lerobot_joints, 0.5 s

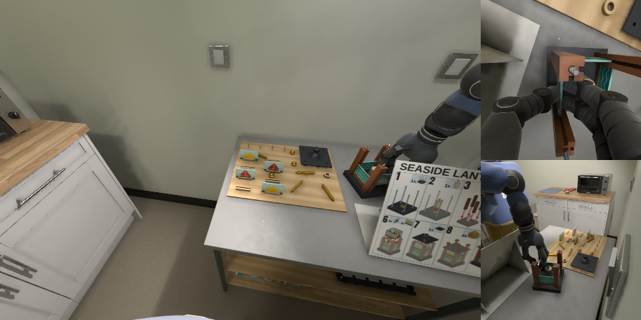R joints 122 51 -125 112 -67 10 122, 744 -340 116, 13 6 -99, 89 43 14, 0, tips 0 -11 176, 15 10 178, -15 10 178. Torso joints 589. Base. Camera 135 20 611, 70 24 -68, 32 -95 -1
{"j1.pos": 122.1, "j2.pos": 51.3, "j3.pos": -125.5, "j4.pos": 111.9, "j5.pos": -66.9, "j6.pos": 10.0, "j7.pos": 122.4, "grip.pos": 0, "thumb_x.pos": 0.0, "thumb_y.pos": -11.2, "thumb_z.pos": 176.1, "index_x.pos": 15.2, "index_y.pos": 9.7, "index_z.pos": 178.0, "middle_x.pos": -15.2, "middle_y.pos": 10.3, "middle_z.pos": 177.6, "t1.pos": 589.3, "forward.pos": 0.0, "left.pos": 0.0, "turn_left.pos": 0.0}

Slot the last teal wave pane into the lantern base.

{"j1.pos": 119.4, "j2.pos": 52.4, "j3.pos": -125.2, "j4.pos": 112.9, "j5.pos": -64.8, "j6.pos": 6.4, "j7.pos": 122.4, "grip.pos": 0, "thumb_x.pos": 0.0, "thumb_y.pos": 0.9, "thumb_z.pos": 171.0, "index_x.pos": 15.2, "index_y.pos": -1.2, "index_z.pos": 173.5, "middle_x.pos": -15.2, "middle_y.pos": 0.4, "middle_z.pos": 172.6, "t1.pos": 590.3, "forward.pos": 0.0, "left.pos": 0.0, "turn_left.pos": 0.0}
